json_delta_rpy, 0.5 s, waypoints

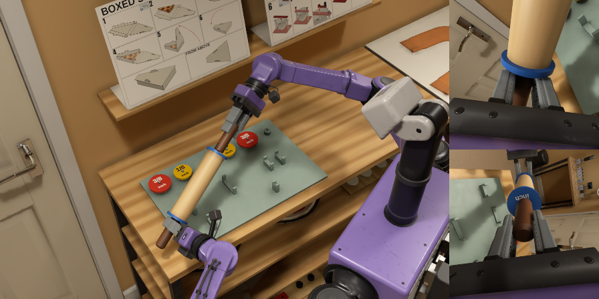R 575 -108 262, 3 86 -51, 25 48 84, 27. L 586 154 111, 94 -19 -26, -33 -47 -82, 27. Base. Camera -110 776 1365, 43 -54 -73, -81 -59 -4

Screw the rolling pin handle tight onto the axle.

{"right": {"position": {"x": -0.8, "y": 0.2, "z": 1.2}, "rotation": {"roll": -10.0, "pitch": 40.6, "yaw": -29.8}, "grip": 0.22}, "left": {"position": {"x": -0.8, "y": -0.4, "z": 1.2}, "rotation": {"roll": -0.5, "pitch": -0.2, "yaw": -0.1}, "grip": 0.18}}
